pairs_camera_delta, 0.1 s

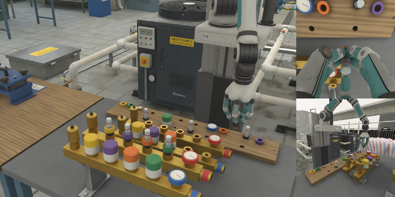R 329 75 1088, 0 89 45, 13 44 -89, 11, tips 0 -13 147, 12 -4 147, 8 11 146, -8 11 147, -13 -4 147. Base. Camera 712, 0 -89 -45

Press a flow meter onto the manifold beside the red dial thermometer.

position x=-52 y=-12 z=-16 rotation rx=+0.2 ry=+0.0 rz=+0.1 grip=-11 thumb thumb_x=+0 thumb_y=+8 thumb_z=-4 index index_x=-13 index_y=+4 index_z=-7 middle middle_x=-7 middle_y=-10 middle_z=-7 ring ring_x=+7 ring_y=-10 ring_z=-7 little little_x=+12 little_y=+3 little_z=-7 | base forward=+0 left=+0 turn_left=+0.0
